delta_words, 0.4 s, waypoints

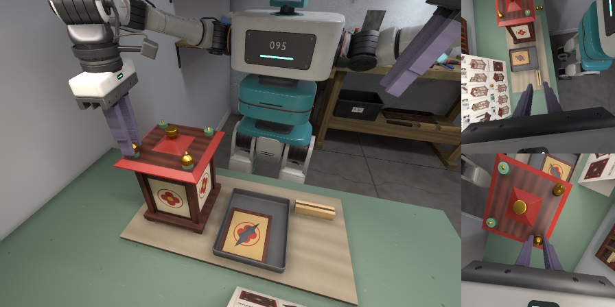R -217 279 379, 0 100 0, -6 0 -100, 25. L 297 142 384, -30 95 8, 26 0 97, 28. Base. Camera 552, 0 62 78, 100 -1 0

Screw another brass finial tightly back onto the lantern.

R left 1 away 1 cw 55 close 6 L right 0 B500500500
